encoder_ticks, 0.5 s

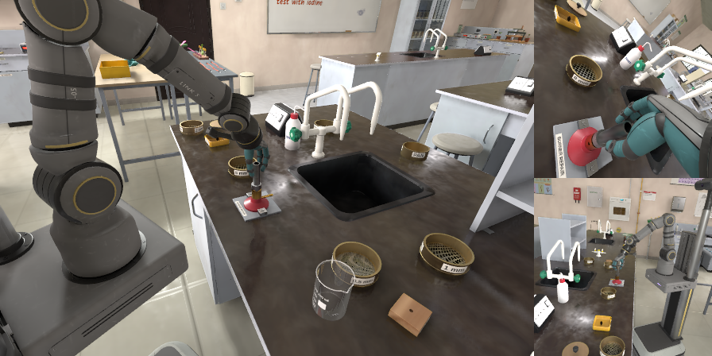R joints -3 4 -19 129 49 20 -66, 448 -59 123, -2 0 -100, 99 12 -2, 29, tips 13 18 104, 20 60 105, 6 60 105. Torso joints 570. Camera -61 -490 503, 68 52 -52, 62 -78 2
2019,2092,1828,3520,2601,2274,1301,29,13,18,104,20,60,105,6,60,105,570

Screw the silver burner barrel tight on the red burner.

2164,2324,1867,3214,2581,2837,657,29,13,19,104,20,60,105,5,59,105,570
